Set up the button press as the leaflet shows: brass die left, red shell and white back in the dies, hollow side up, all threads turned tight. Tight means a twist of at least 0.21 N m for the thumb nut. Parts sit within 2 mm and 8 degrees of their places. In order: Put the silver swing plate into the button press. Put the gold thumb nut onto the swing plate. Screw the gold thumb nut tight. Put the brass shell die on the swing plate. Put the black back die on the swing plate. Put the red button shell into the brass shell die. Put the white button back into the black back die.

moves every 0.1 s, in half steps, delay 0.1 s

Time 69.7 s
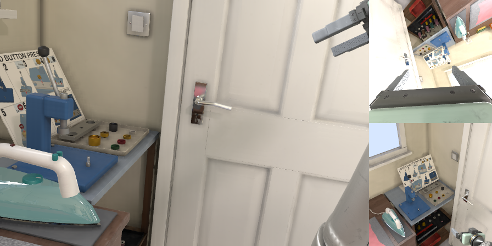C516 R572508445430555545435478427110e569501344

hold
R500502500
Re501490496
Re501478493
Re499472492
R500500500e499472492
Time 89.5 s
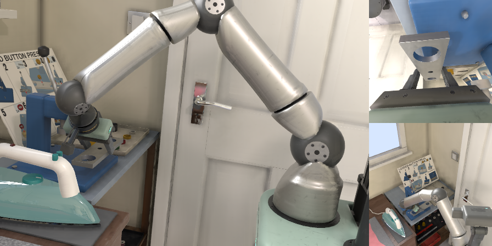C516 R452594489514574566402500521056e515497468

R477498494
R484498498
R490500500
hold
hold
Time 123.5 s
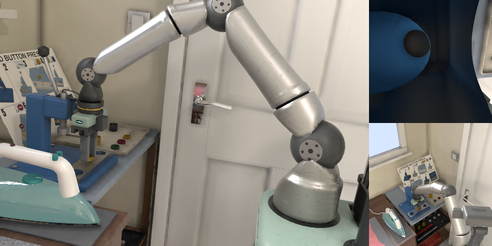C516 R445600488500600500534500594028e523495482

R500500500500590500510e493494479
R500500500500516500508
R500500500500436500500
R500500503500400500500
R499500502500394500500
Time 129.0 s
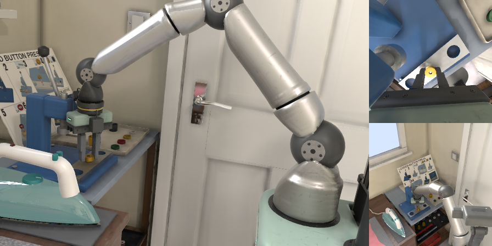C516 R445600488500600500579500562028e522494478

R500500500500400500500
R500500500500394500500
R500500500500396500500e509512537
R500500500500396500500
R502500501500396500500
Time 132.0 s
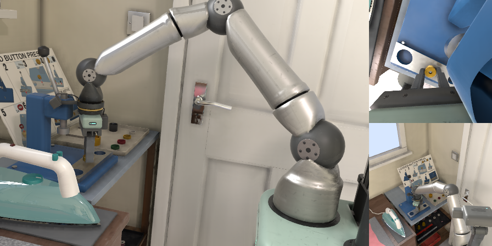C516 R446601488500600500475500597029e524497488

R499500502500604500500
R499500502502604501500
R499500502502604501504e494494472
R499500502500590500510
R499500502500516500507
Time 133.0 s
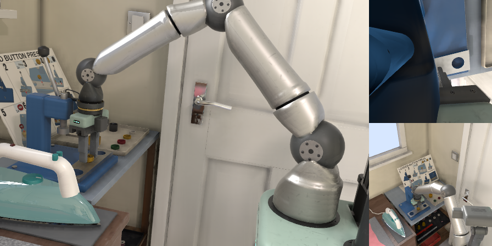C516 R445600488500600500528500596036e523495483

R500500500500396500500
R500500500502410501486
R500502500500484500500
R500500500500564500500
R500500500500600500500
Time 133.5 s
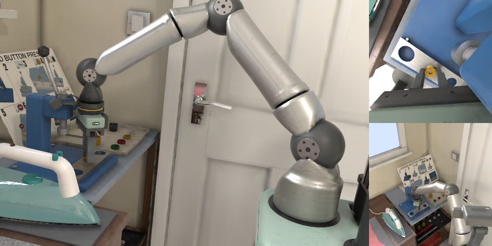C516 R445600488500600500458500591029e524497490

R500500500500606500500e494492472
R500500500500604500500
R499500502500604500504
R499500502500606500500
R499500502500590500510
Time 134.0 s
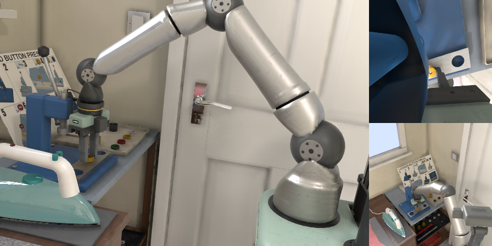C516 R445601488500600499552500586029e522495481

R499500502500514500507
R500500500500436500500
R502500501500402500500
R501500498500396500500e508510535
R500500500502396501500
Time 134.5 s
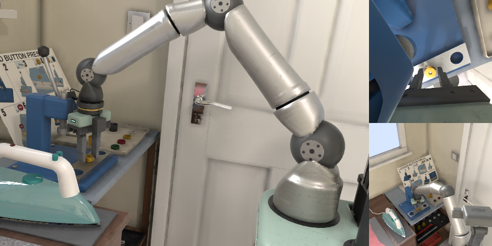C516 R445601488500600499546500589036e522495481

R500500500502396501500
R501500498500394500500
R500500500500410500486
R499500502500486500500e500504510
R498502499500564500500
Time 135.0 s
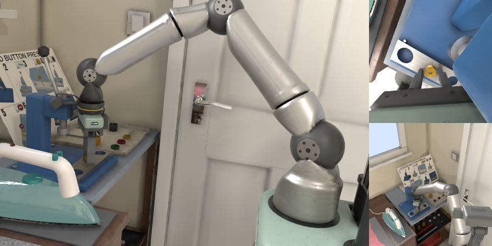C516 R446600488500600500454500589036e525497490

R500502497500598500500
R500500500500604500500
R500498503500604500500
R500498500500604500500
R500498500500604500500e493494474
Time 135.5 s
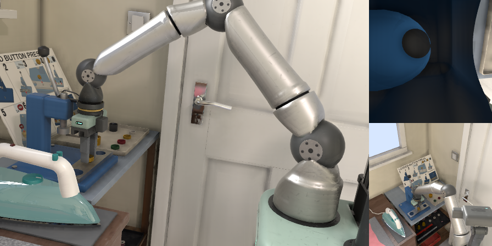C516 R445601488500600500534500594029e523495483

R500498500500590500507
R500498500500516500500
R500500500500438500500
R500502503500404500500
R500500500500398500500
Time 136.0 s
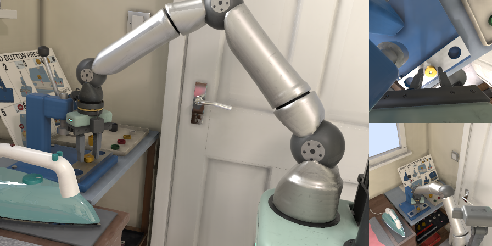C516 R445601488500600500564500577036e522494480

R500500500500398500500
R500500500500398500500e507514536
R500500500501398498500
R500500500500406500500
R500500500500442500500
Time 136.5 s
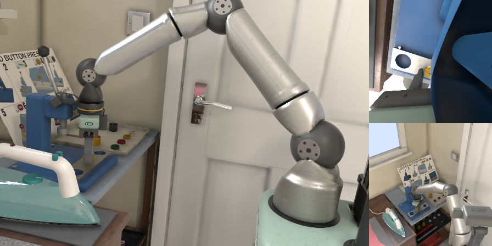C516 R445601488500600500471500596036e524497489

R502500501500480500500
hold
hold
R500500500500542500486
R500500500500582500500
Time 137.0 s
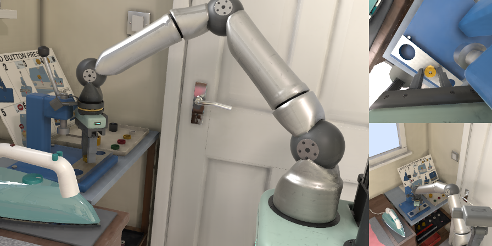C516 R445601488500600500447500585036e525498491

R499500502500598500500
R499500502500602500500e493490474
R499500502500604500500
R499500502500604500500
R499500502500604500500
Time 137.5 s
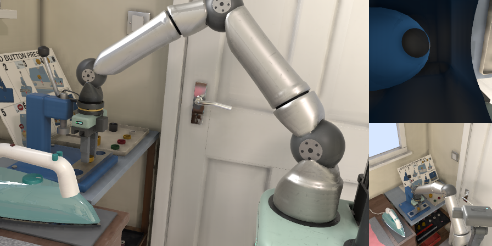C516 R446601488500600500534500594029e523495483

R499500502500590500510
R499500502501516498507
R500500500501436498500
R500502500500402500500e511508534
R500500500500396500500
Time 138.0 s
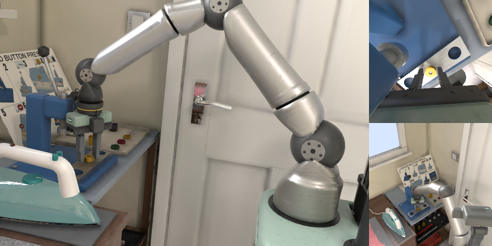C516 R445601488501600500563500578036e522494480

R502500501500396500500
R501500498500396500500
R500500500500394500500
R500500500500410500486
R500500500500484500500
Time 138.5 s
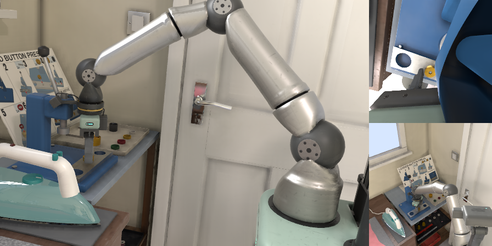C516 R445601488500600500468500595036e524497489

R500500500500560500500e497496488
R500502500500594500500
R500502500500602500500
R500502500500602500500
R499502502500600500500
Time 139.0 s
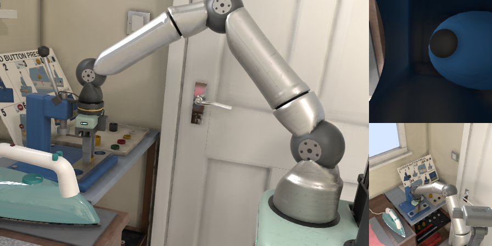C516 R445601488500600500511500599028e523496485

R499500502500600500500
R499500502500586500510
R500500500502514501508
R500500500502440501500e505504522
R502500501500408500500
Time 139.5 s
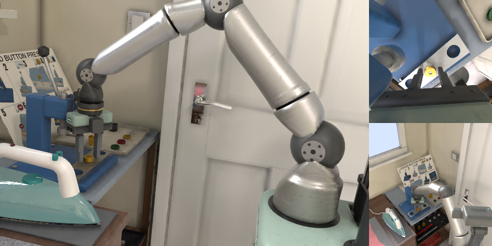C516 R445601488500600500571500570037e522494478

R500500503500402500500
R498500499500402500500
R500500500500402500500
R500502500500402500500
R500500500500410500500e505514532
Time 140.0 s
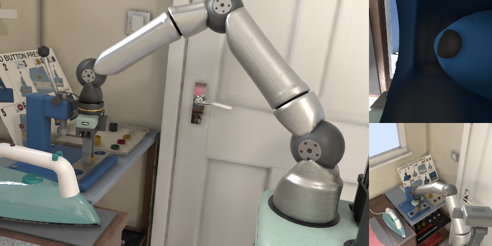C516 R445601488500600500488500599036e524496487

R500500500500446500500
R500500500500482500500
hold
hold
R500500500500524500500
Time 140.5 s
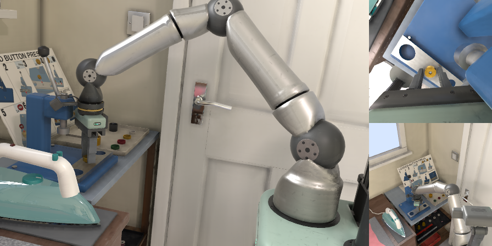C516 R445601488500600500447500585036e525498491

R500500500500548500500
R500500500500556500500
R500500500500552500500
R500500500500532500500
hold
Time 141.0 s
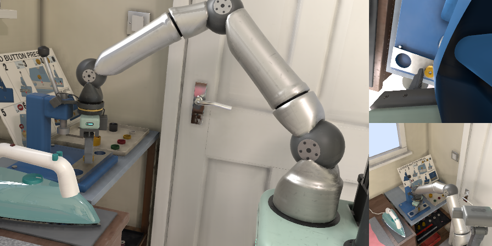C516 R445601488500600500483500598036e524497488

hold
R500500500500500500464
hold
hold
hold
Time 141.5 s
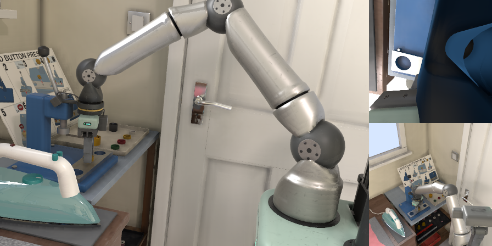C516 R445601488500600500488500599029e524496487

R500500500500504500500
R500500500500532500500
R500500500500558500500
R500500500500554500500
R500500500500540500500
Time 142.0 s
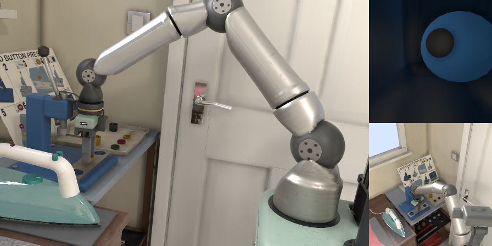C516 R445601488500600500511500599029e523496485

R500500500500530500500
R500500500500524500500
R500500500500514500500
R500500500500506500500
R500500500500504500500
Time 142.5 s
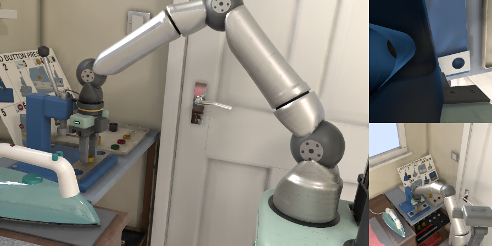C516 R445601488500600500537500593029e523495482

hold
hold
R500500500500510500500e499502504
R500500500500518500500
R500500500500512500500
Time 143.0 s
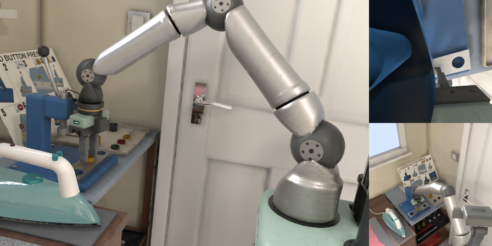C516 R445601488500600500542500591029e523495482

hold
hold
R500500500500510500500
R500500500500518500500
R500500500500514500500
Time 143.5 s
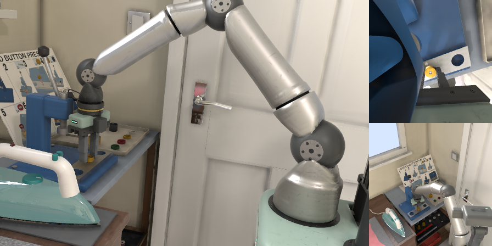C516 R445601488500600500549500587029e522495482

hold
hold
R500500500500500500511
hold
hold
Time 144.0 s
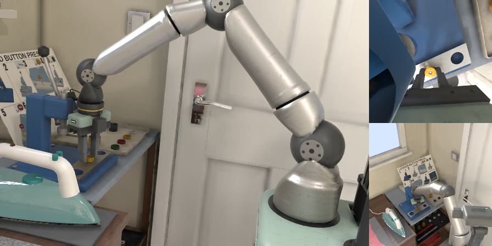C516 R445601488500600500554500584036e522495481

hold
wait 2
R500500500500462500500
R501500498500426500500
R502500501500414500500
R500500500500412500500
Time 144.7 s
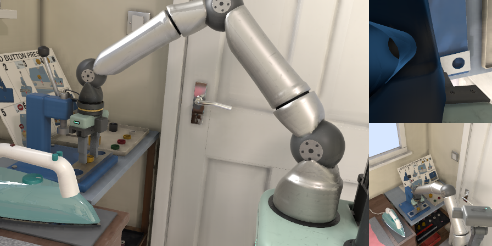C516 R446601488500600500529500596040e523495483

R500500500501414498500
R500500500501420498500e505512529
R500500500500450500500
hold
hold
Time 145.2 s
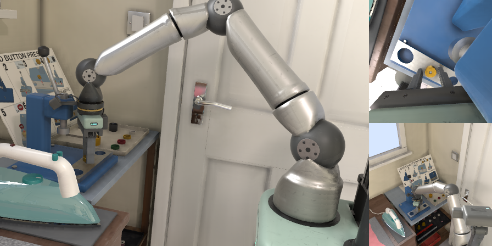C516 R446601488500600500458500591040e524498490

hold
R500500500500500500460
hold
hold
hold
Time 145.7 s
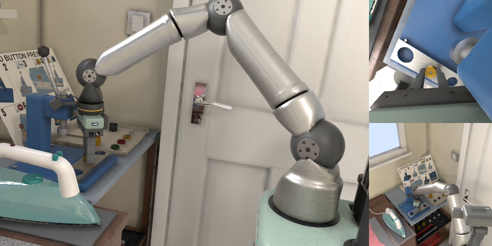C516 R446601488500600500457500590028e524498490

R500500500500510500500
R500500500500528500500
R500500500500536500500
R500500500500532500500
R500500500500524500500
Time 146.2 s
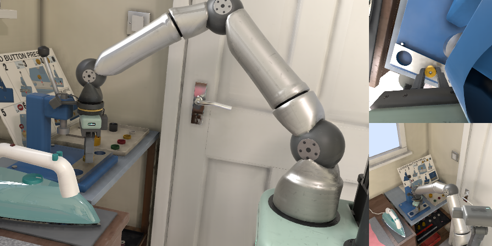C516 R446601488500600500472500596028e524497489

R500500500500518500500
R500500500500514500500
hold
hold
R500500500500502500512
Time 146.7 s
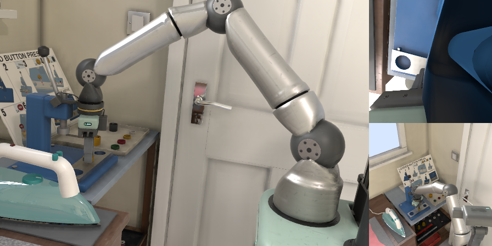C516 R446601488500600500486500599028e524496487

hold
hold
hold
hold
hold
R502482504
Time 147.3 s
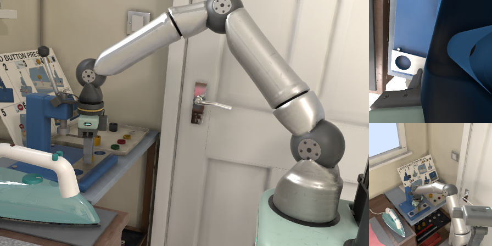C516 R446601488500600500487500599040e524496487

R503464515499502502500
R504468544501506506500
R504482569504510511503
R497492577506518518500
R491496572507522523507
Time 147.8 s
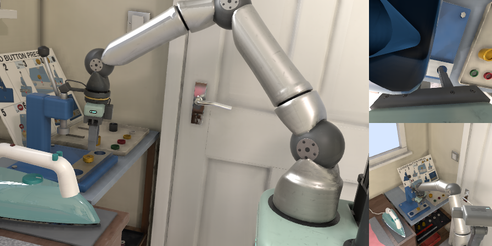C516 R446594499494600502493497600043e528493489

R487500571506524525500
R485498573504524527504
R484498572504524527500
R482498570503522525504
R482498570502522527500
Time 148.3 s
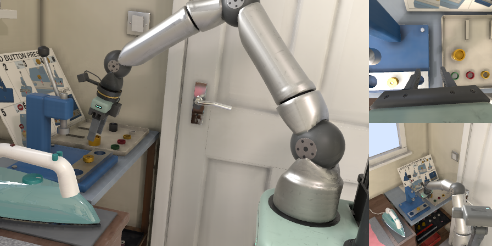C516 R442594519472595511517494598055e534492492

R482498570500522528500
R485498567501518524500
R487500564501514518500
R489504552500508513500
R492506542
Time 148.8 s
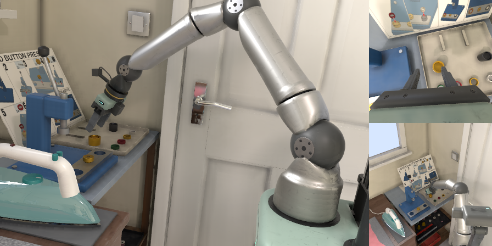C516 R438594538454587517534499594055e536494498

R495510529
R498512519e499518520
R498512509
R499508504
R499504502
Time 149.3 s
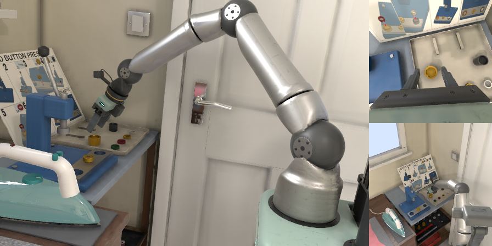C516 R437597543453587517534500594055e536499504

hold
hold
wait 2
R501516498
R500530497
R498532499
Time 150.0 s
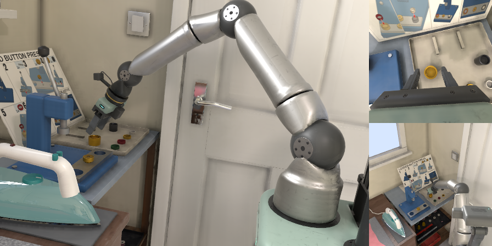C516 R437599543454587517535500594055e535499504

R500526500
R500520500
R498512499
R500506500
hold
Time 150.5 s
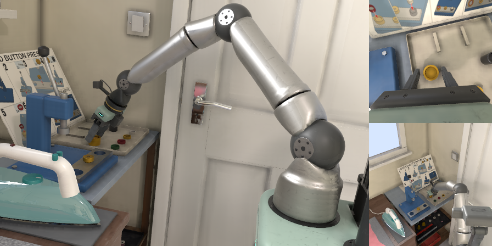C516 R436605543453587517534500594055e533502505

hold
R500500500500500500460
R500500500500500500460
R500500500500500500460
R500500500500500500490
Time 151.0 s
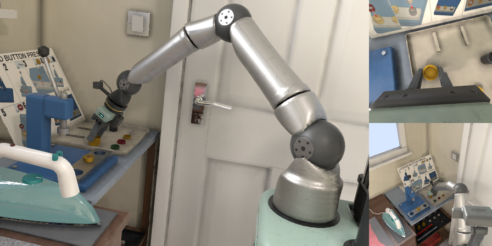C516 R437605543453587517535500594039e533502505

R500500500500500500490
R500500500500500500490
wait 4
R500480500
R501458496
R501438483
R501432463
R502448433
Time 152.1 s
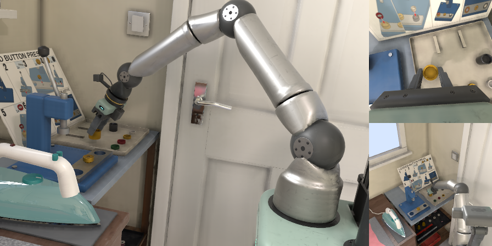C516 R437597542453587517535500594039e535498503

R505474410
R505492401
R504496398
R507500398
R507500398
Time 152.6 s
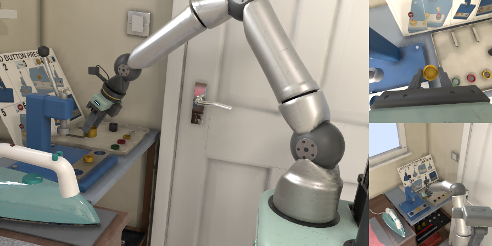C516 R438590518453587517535500594039e536487486

R507498398
R506498400
R506498403
R505500407
R504500418
